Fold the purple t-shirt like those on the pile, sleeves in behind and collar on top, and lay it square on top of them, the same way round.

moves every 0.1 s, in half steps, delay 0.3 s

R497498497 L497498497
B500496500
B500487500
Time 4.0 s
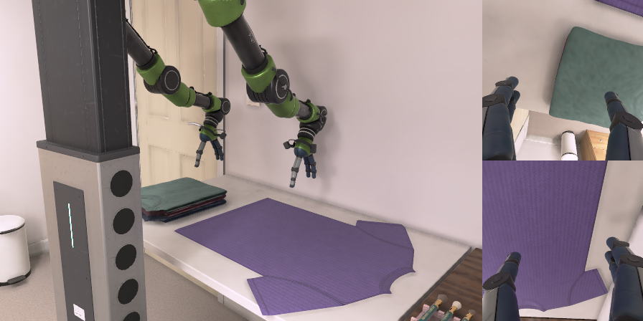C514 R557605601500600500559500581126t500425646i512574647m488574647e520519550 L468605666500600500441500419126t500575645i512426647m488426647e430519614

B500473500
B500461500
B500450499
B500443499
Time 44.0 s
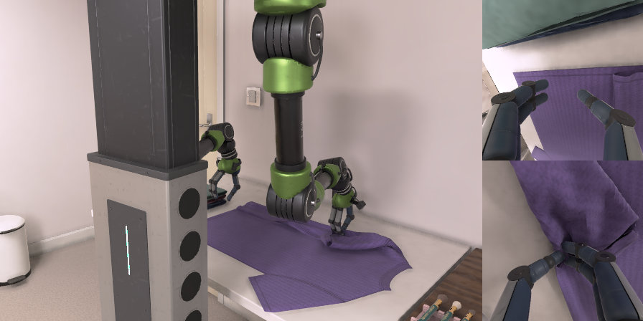C514 R587639565500600500421500439000t500495641i512508645m488508645e531581478 L484625610477594476583532546044t500531646i512471647m488470647e441581541

Rt500499500
Rt500497500i500504500m500504500
R499498496m500505500
Rm500503500
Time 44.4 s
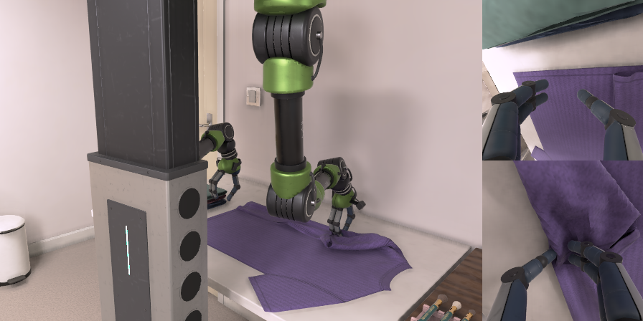C514 R587639565500600500421500439018t500481646i512517647m488516647e531581478 L484625610476594476582532546044t500531646i512471647m488470647e441581541

R499496496t500496500i500505500m500505500
R499496496i500503500m500503500
R498492494t500497500i500503500m500504500
R500488492i500502500
R503482489
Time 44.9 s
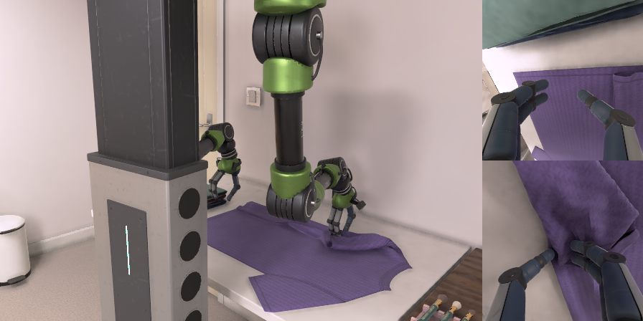C514 R587639565500600500421500439026t500478646i512521647m488521647e531581478 L484625610476594476582532546044t500531646i512471647m488470647e441581541

R506476486
R508468485
R512462482t500499500i500501500
R513458480
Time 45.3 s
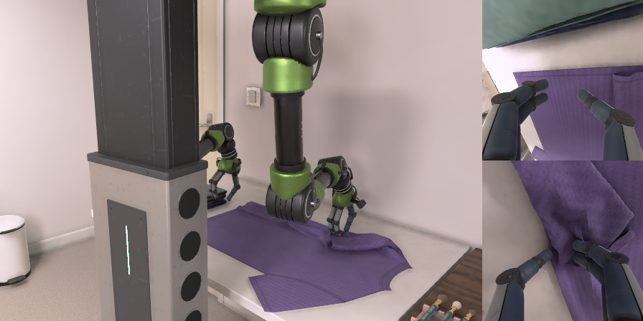C514 R587638564500600500421500439032t500475646i512524647m488524647e531581477 L484625610476594476583532546044t500531646i512471647m488470647e441581541

R512458478
R508468483
hold
hold
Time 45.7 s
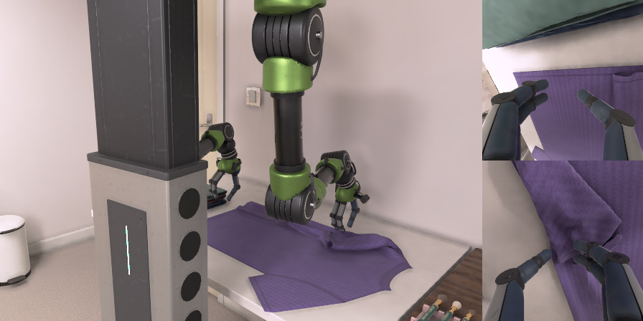C514 R589632561500600501421501439033t500475646i512525647m488524647e531581476 L484625610476594476582532546044t500531646i512471647m488470647e441581541

hold
hold
R505502496
R512504492
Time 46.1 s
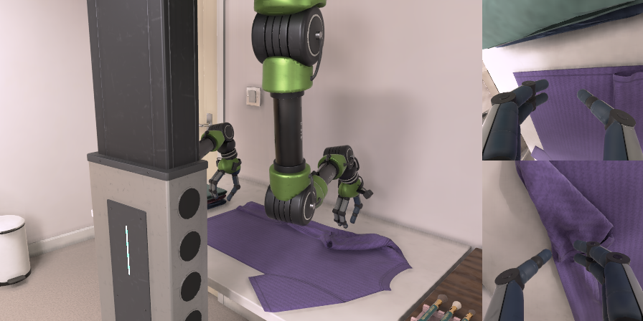C514 R590628559500600501421500439034t500474646i512525647m488524647e530581475 L484625610476594476582532546044t500531646i512471647m488470647e441581541

R518508489
R518508489
R518508489498502501500
R518508489
R518508489
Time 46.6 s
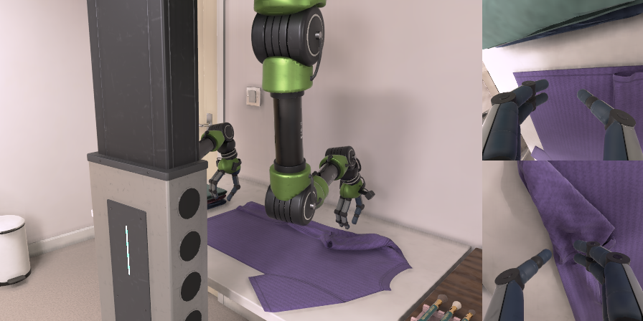C514 R591629559500600501421500439034t500474646i512525647m488524647e531581475 L484625610477594476583532546044t500531646i512471647m488470647e441581541

R516508489
R510504493
hold
R501500498
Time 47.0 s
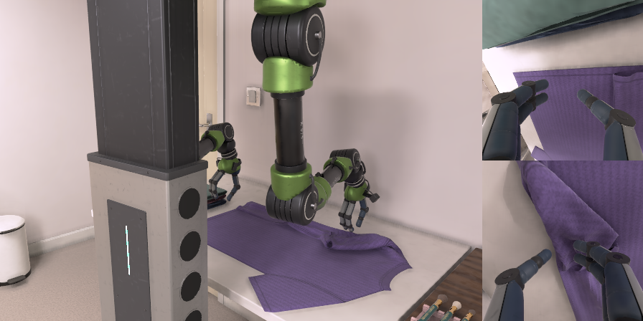C514 R594630557500600500420499440034t500474646i512525647m488524647e531581476 L484625610476594476582532546044t500531646i512471647m488470647e441581541

hold
hold
R498508501
R498518501
R498524501
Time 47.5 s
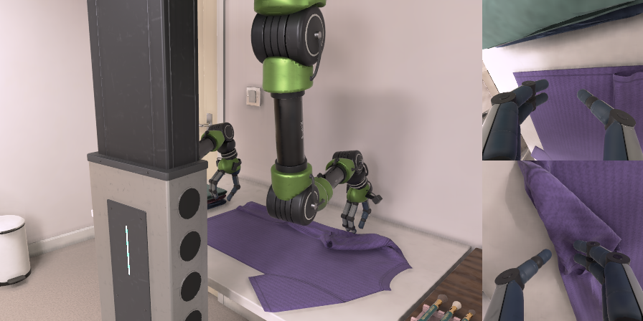C514 R596631556500600500420500440034t500474646i512525647m488524647e532581475 L484625610476594476582532546044t500531646i512471647m488470647e441581541

R498524501502498499500
R498520501
R498516499
hold
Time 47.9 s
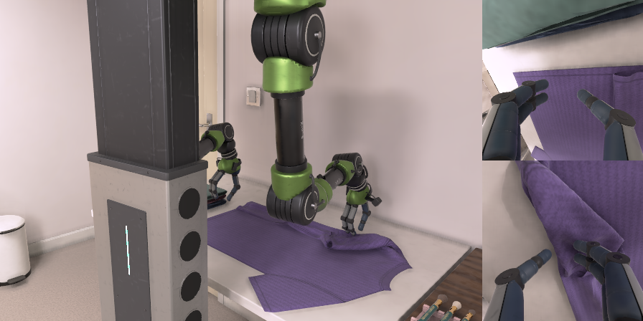C514 R596634556500600500420499440034t500474646i512525647m488524647e532581476 L484625610476594476582532546044t500531646i512471647m488470647e441581541

hold
hold
Rt500501500i500499500m500499500
hold
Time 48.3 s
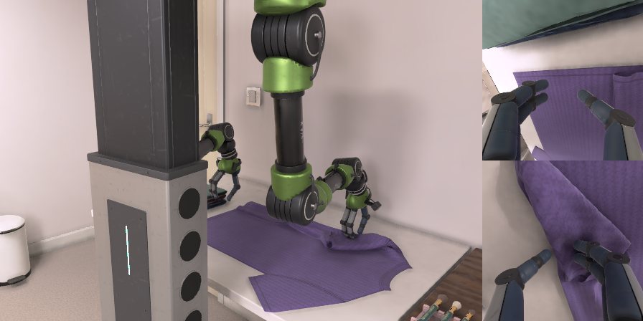C514 R596637557500600500420500439034t500474646i512525647m488524647e532581475 L484625610476594476582532546044t500531646i512471647m488470647e441581541

R499500498t500504500i500496500m500496500
Rt500507498i500496499m500495499
R499502498t500503500i500497500m500497500
Rt500501500
Rt500503500i500497500m500496500
Rt500505498i500497499m500496499
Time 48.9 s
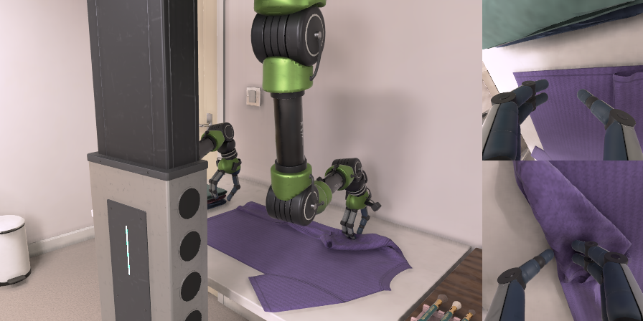C514 R596637556500600500420500439025t500479645i512522646m488521647e531581475 L484625610476594476582532546044t500531646i512471647m488470647e441581541

R498500499t500515494i500489496m500488496
Rt500523489i500482493m500482493
Rt500521489i500482493m500482492
Rt500516492i500486495m500486494
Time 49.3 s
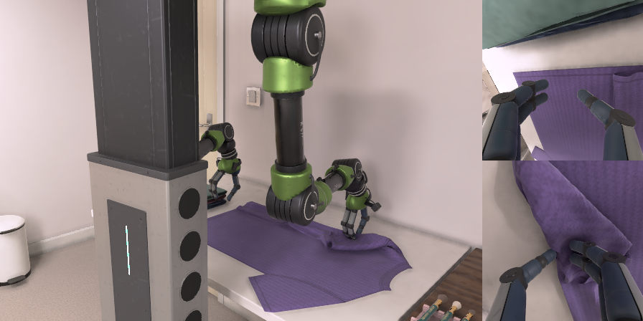C514 R596637556500600500420500439018t500483645i512519646m488517646e531581475 L484625610476594476582532546044t500531646i512471647m488470647e441581541

Ri500488496m500487495
hold
R499500496t500514493i500488495m500487494
Ri500487495m500486494
hold
R498498499t500515492i500487494
